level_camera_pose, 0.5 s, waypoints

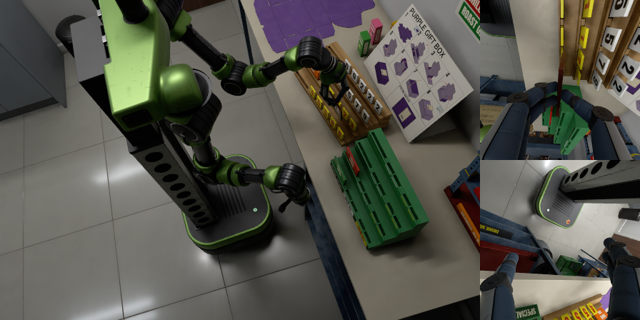R -24 1285 501, -30 87 39, -71 -48 52, 126, tips 0 -75 146, 12 74 147, -12 74 147. L 167 1156 786, 10 96 -28, 96 -1 30, 1, tips 0 8 145, 12 -10 147, -12 -9 147. Base. Camera 2210, -13 89 44, 99 15 0
R494821375470587539429452552126t500500500i500500500m500500500 L542789446510596472596499530001t500500500i500500500m500500500 B500500500

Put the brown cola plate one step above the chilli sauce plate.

L558785410506595469597501525000t500486493i500511496m500511496
